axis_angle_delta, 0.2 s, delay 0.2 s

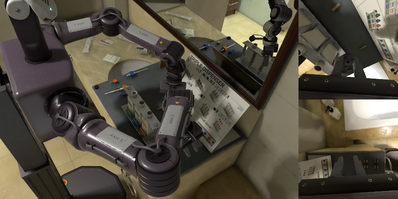R 440 -352 227, 23 -20 -95, -97 -3 -23, 26. L 519 -92 196, -12 -14 -98, 76 -65 0, 24. Base. Camera 31 -716 1080, 35 58 -73, 87 -50 1

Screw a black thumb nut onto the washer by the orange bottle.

right position: 0.0 0.0 0.1; rotation: 0.76 -0.64 -0.08 0.1
left position: -6.6 -3.7 3.0; rotation: -0.06 0.06 1.00 10.7; gripper: 0.1
base: 0.0 0.0 0.0
